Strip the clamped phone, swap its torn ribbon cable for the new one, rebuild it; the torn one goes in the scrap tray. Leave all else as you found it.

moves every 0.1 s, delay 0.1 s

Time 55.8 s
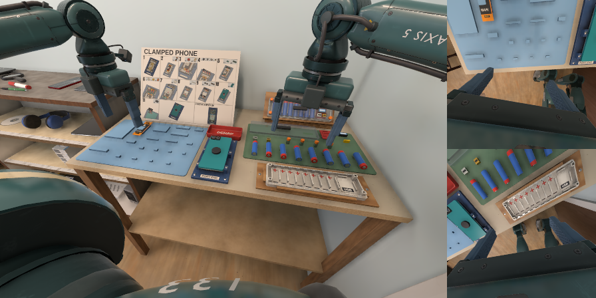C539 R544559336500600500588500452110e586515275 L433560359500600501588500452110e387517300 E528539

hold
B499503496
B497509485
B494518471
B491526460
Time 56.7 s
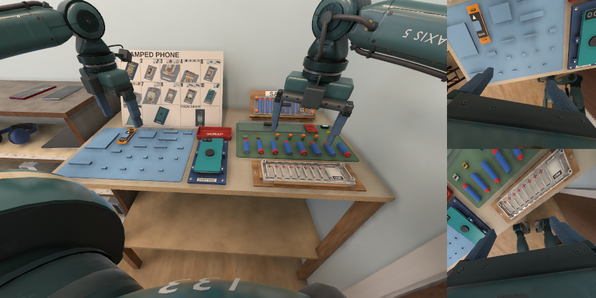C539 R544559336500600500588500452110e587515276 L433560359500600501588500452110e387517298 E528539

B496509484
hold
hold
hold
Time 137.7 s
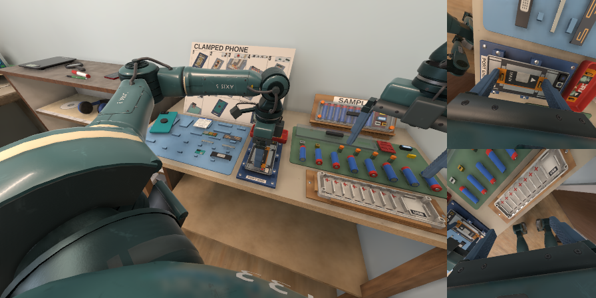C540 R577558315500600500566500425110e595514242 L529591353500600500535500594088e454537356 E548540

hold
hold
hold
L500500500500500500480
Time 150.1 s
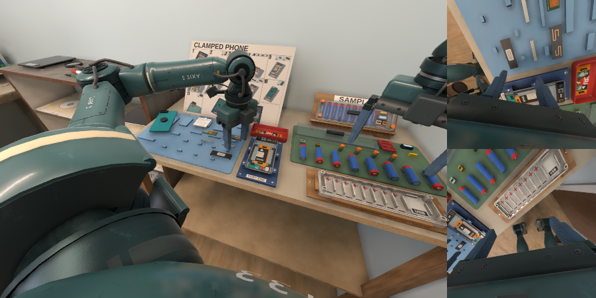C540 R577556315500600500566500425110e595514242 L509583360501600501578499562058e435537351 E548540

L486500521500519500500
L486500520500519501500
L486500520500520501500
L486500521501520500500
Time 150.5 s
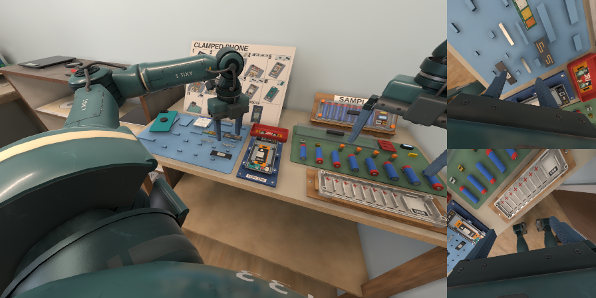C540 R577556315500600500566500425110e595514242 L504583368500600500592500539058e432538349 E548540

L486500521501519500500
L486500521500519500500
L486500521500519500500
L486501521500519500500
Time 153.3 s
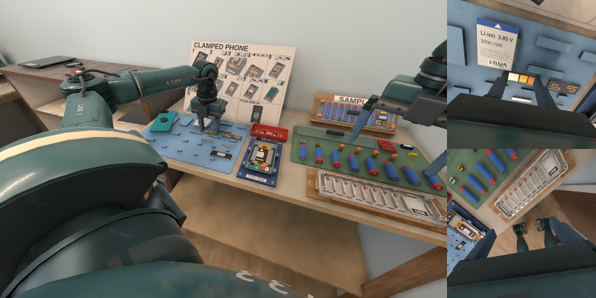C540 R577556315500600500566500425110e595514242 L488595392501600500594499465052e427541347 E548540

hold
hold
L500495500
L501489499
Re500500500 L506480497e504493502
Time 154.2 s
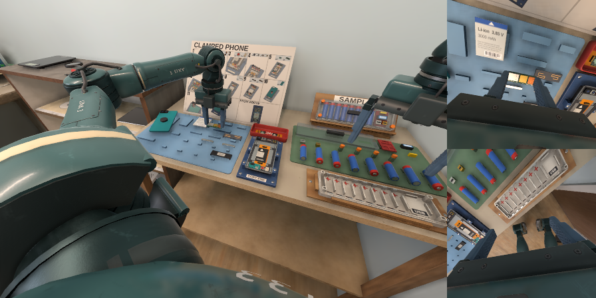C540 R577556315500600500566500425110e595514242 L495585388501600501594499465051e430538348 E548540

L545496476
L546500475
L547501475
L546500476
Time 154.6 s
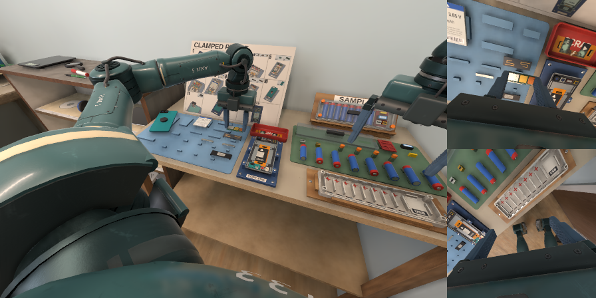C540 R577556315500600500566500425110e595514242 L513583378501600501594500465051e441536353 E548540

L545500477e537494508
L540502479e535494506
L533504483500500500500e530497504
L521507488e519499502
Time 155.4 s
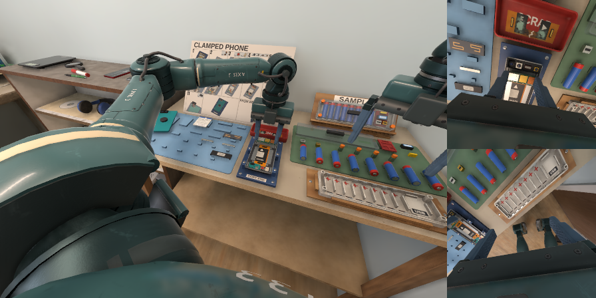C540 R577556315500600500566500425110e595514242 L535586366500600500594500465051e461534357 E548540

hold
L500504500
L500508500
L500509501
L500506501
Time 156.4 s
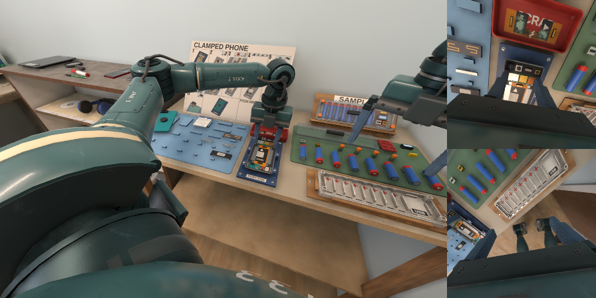C540 R577556315500600500566500425110e595514242 L535589366501600500594500465051e461536357 E548540

hold
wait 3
L500498500
L500495500
L500495500
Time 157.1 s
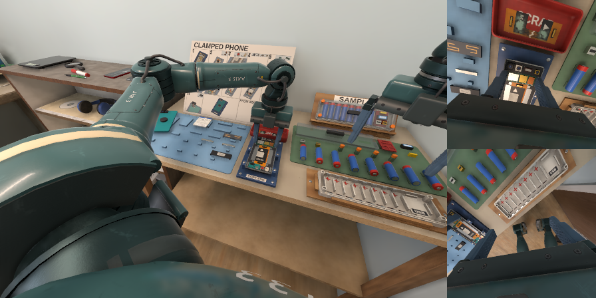C540 R577556315500600500566500425110e595514242 L535589366500600500594500465057e461536357 E548540

hold
hold
hold
L500500500500500500463
hold
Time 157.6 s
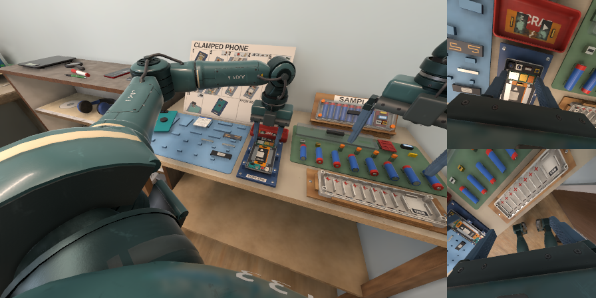C540 R577556315500600500566500425110e595514242 L535588366501600500594500465057e461535357 E548540

hold
hold
hold
hold
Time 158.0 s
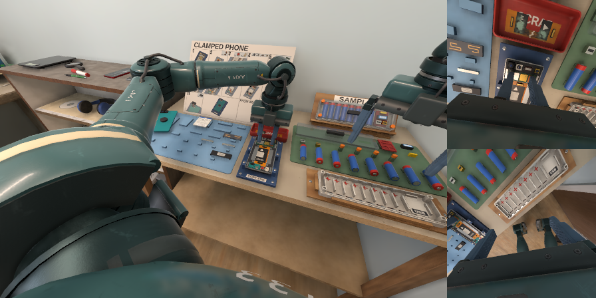C540 R577556315500600500566500425110e595514242 L535588366501600500594500465026e461535357 E548540

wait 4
L500502500
L500505500
L500508500
L500509500
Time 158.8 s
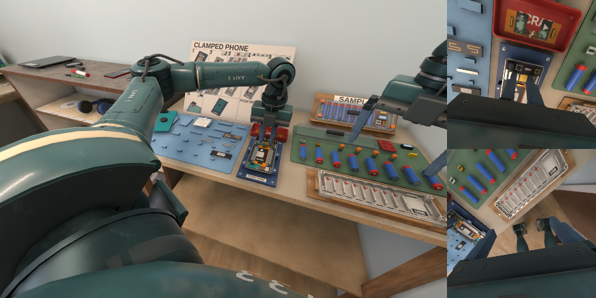C540 R577556315500600500566500425110e595514242 L535589366501600501594500465020e461535357 E548540

L500511500
L500513500499500501500
L500514500
hold
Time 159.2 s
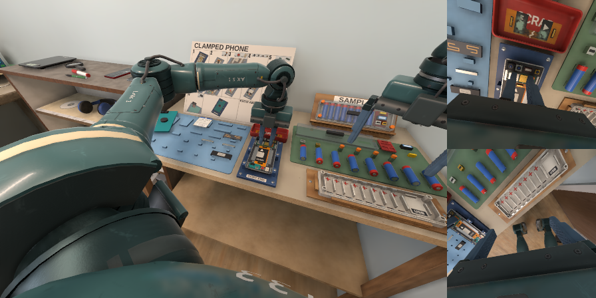C540 R577556315500600500566500425110e595514243 L536589367501600501594499465020e461536357 E548540

L500511500
L500508500
L500505500
L500503500
L500502500
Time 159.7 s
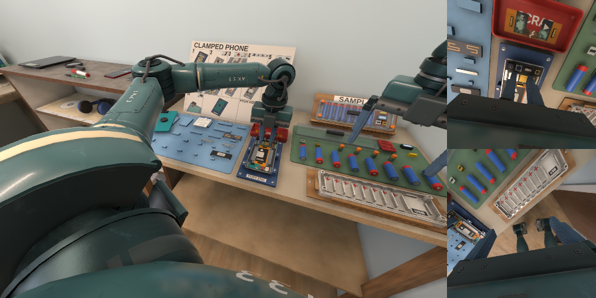C540 R577556315500600500566500425110e595514243 L536589367500600500594500465020e461536357 E548540

hold
hold
L500498500500500500532
L498492500
L491487501
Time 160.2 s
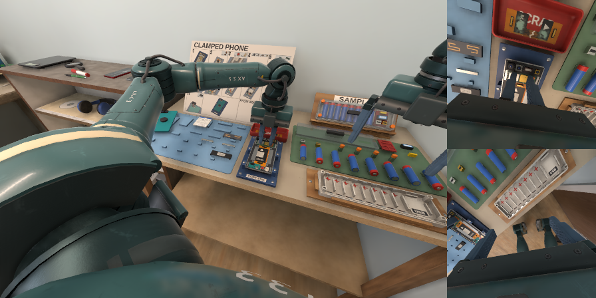C540 R577556315500600500566500425110e595514242 L535589366500600500594500465026e461536357 E548540

L480486503
L467489505
L456494507
L451499507
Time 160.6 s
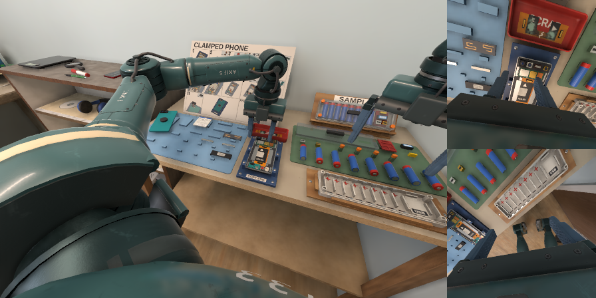C540 R577556315500600500566500425110e594514242 L528583368500600500594500465052e454535356 E548540

L452503507
L461512506500500500500
L472519504
L485520502
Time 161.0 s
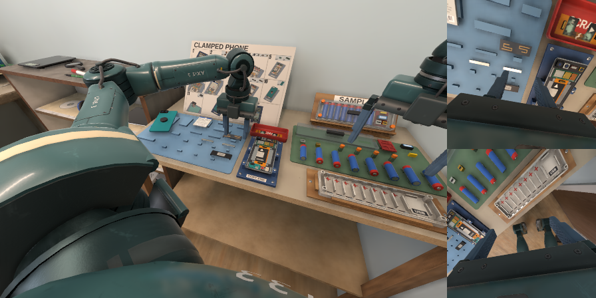C540 R577556315500600500566500425110e595514242 L509585371501600500594499465052e437537352 E548540

L494514501
L499508500
hold
hold
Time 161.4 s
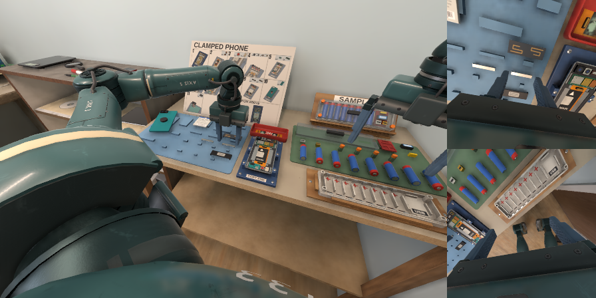C540 R577556315500600500566500425110e595514242 L505591371501600500594500465052e433539350 E548540

hold
L500504500
L500508500
L500510500
L500509500
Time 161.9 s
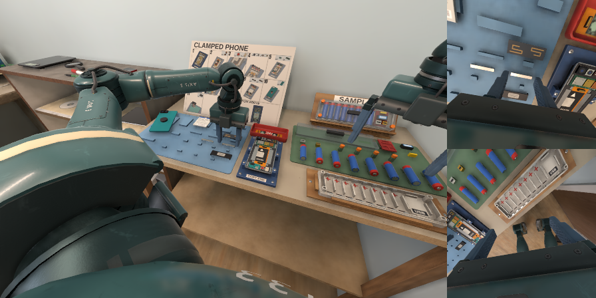C540 R577556315500600500566500425110e595514242 L505593371500600500594500465052e433540350 E548540

hold
hold
hold
L500500500500500499460
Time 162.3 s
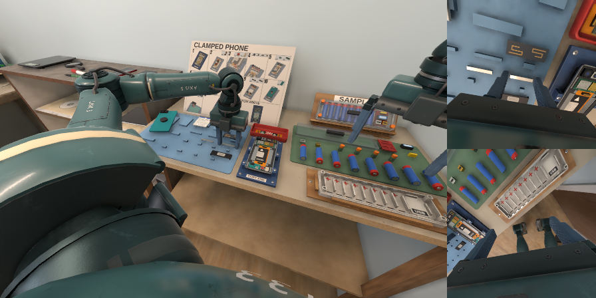C540 R577556315500600500566500425110e595514242 L505595371500600500594500465052e433540350 E548540

L500500500500500499460
L500500500500500500460
L500500500500500500490
L500500500500500500490
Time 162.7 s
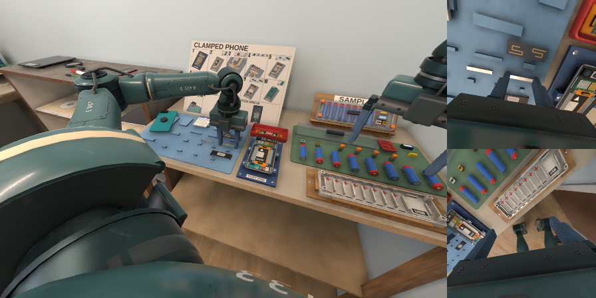C540 R577556315500600500566500425110e595514242 L505595371501600500594499465045e433540350 E548540

L500500500500500500490
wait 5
L500496500
L501490500
L505480498
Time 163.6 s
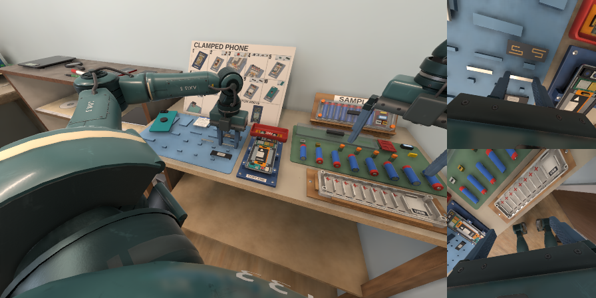C540 R577556315500600500566500425110e595514242 L505595371501600500594499465045e433540350 E548540

L511475496e511491504
L523476493
L535482490
L543490487
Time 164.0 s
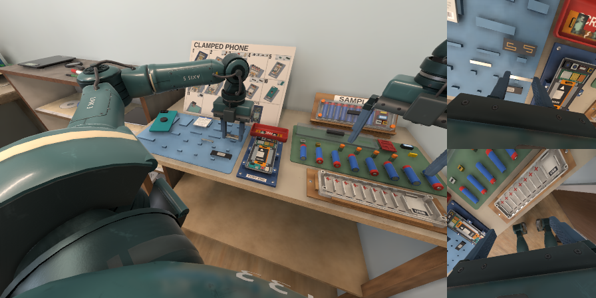C540 R577556315500600500566500425110e595514242 L508587370501600500594499465045e437537352 E548540

L546496486
L542502487
L534505489
L522507493
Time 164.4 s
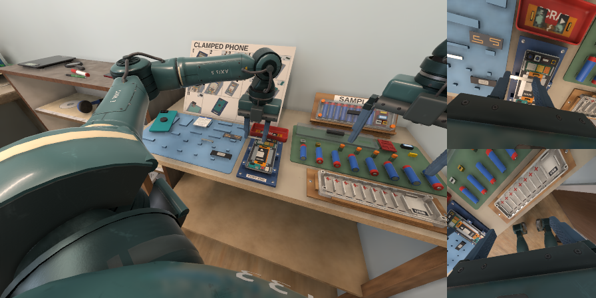C540 R577556315500600500566500425110e594514242 L528583364500600500594500465045e453535356 E548540

L511507496
L504505499
hold
hold
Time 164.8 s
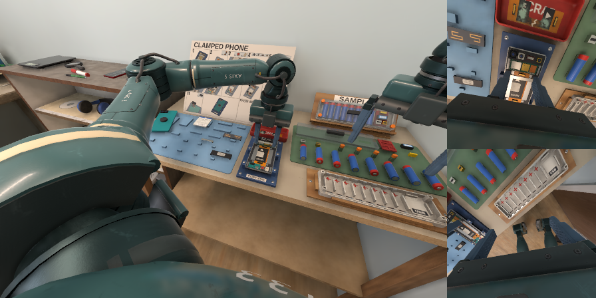C540 R577556315500600500566500425110e594514242 L534586362501600500594499465045e459535357 E548540

hold
L500504500
L500507500
L500508500
L500507500
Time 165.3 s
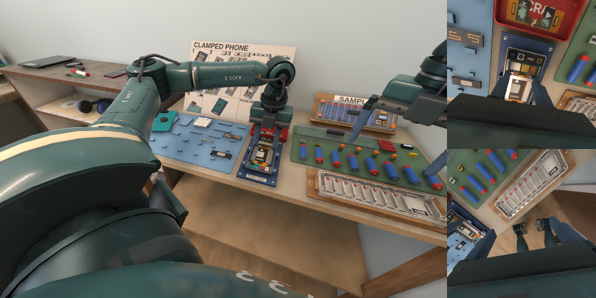C540 R577556315500600500566500425110e595514242 L534587362501600500594499465045e459536357 E548540

L500508500501501500500
L500508500
L500510500
L500512500e500500500
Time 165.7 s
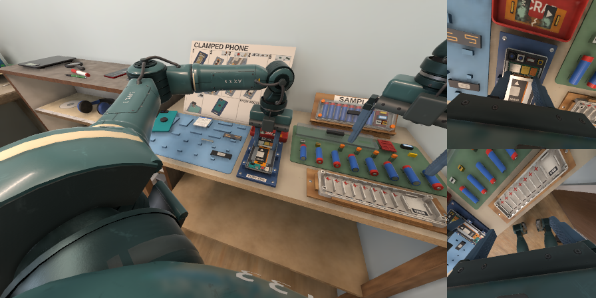C540 R577556315500600500566500425110e595514243 L534589362501600501593499464045e459536357 E548540

L500513500
L500512500
L500510500
L500507500
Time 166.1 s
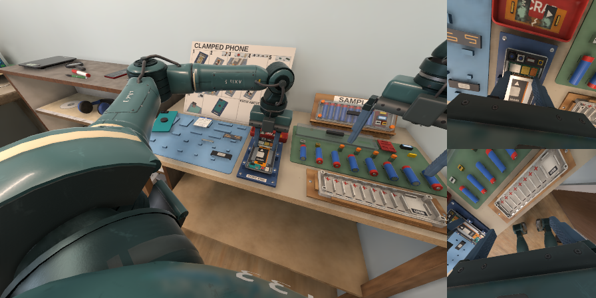C540 R577556315500600500566500425110e595514243 L534589362501600502593500464045e459536357 E548540

L500504500
L500502500
L500501500
hold
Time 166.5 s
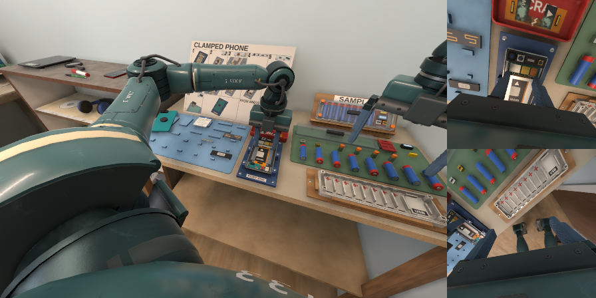C540 R577556315500600500566500425110e595514242 L534589362501600501593500464045e459535357 E548540

hold
L500501500500500500510
L500501500500500500503
hold
hold
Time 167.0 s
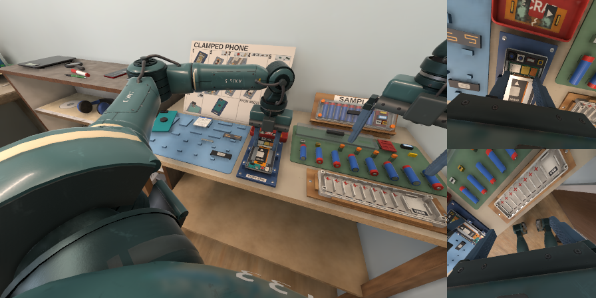C540 R577556315500600500566500425110e595514242 L534589362501600501593500464048e459536357 E548540

hold
L500501500
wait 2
L499495500
L497489501
L486485505
L473486510
L459490515
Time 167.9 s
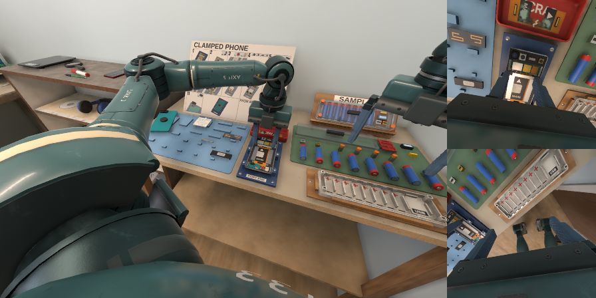C540 R577556315500600500566500425110e594514242 L532586362501600501593500464048e457535356 E548540

L450494518499499500500
L446498519
L445500519
L446501518
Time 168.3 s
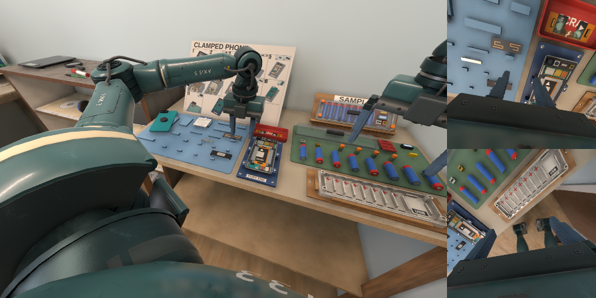C540 R577556315500600500566500425110e595514242 L513583370501600500594499465048e439536353 E548540

L448502518
L456510515
L466518512
L481520507
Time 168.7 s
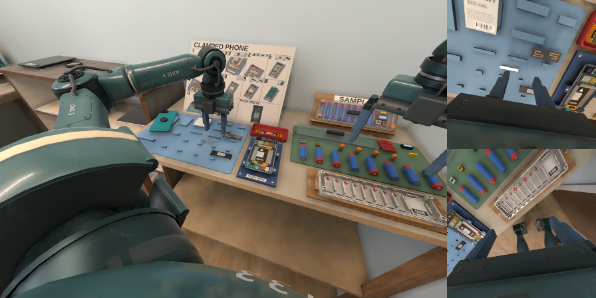C540 R577556315500600500566500425110e595514242 L492584377501600500594499465048e424540345 E548540

L492516503
L498509500
hold
hold
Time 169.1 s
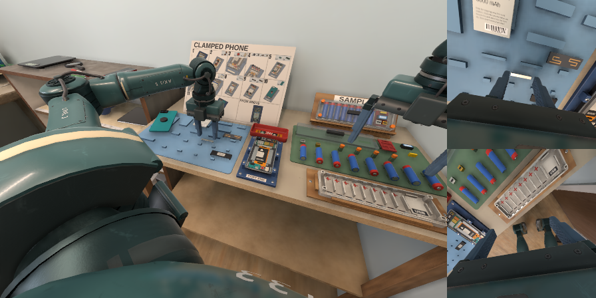C540 R577556315500600500566500425110e595514242 L486591379501600500594499465048e420541343 E548540

hold
L500504500500500500504
L500508500
L500510500
